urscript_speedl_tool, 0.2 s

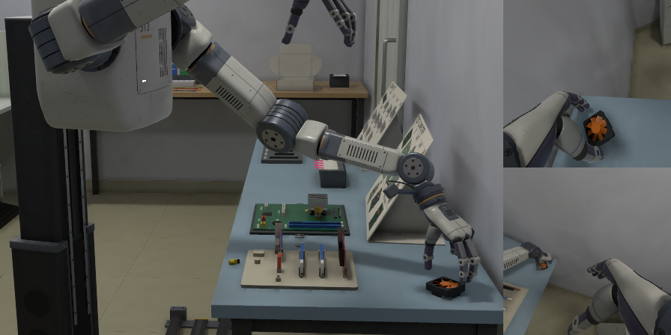R 122 95 1453, 0 100 0, 96 0 -29, 96, tips 15 -12 123, 21 106 124, 4 106 125, -13 107 122, -28 104 102. L 406 581 1543, 0 100 0, -63 0 78, 80, tips 15 1 124, 24 -94 125, 7 -94 125, -10 -41 66, -22 -39 59. Base. Camera 1431, 0 23 97, 100 0 0

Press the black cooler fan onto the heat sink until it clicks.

speedl(in_tool([0.000, 0.000, 0.000, 0.00, 0.00, 0.00]), a=5) # right
rq_move(0) # right
set_thumb([0.000, 0.000, 0.000]) # right
set_index([0.000, 0.000, 0.000]) # right
set_middle([0.000, 0.000, 0.000]) # right
set_ring([0.000, 0.000, 0.000]) # right
set_little([0.000, 0.000, 0.000]) # right
speedl(in_tool([0.001, 0.001, 0.082, 0.00, 0.00, 0.00]), a=5) # left
rq_move(58) # left
set_thumb([0.000, -0.025, 0.000]) # left
set_index([0.000, 0.026, 0.003]) # left
set_middle([0.000, 0.026, 0.000]) # left
set_ring([0.000, 0.000, 0.000]) # left
set_little([0.000, 0.000, 0.000]) # left
set_base([0.000, 0.000, 0.00])
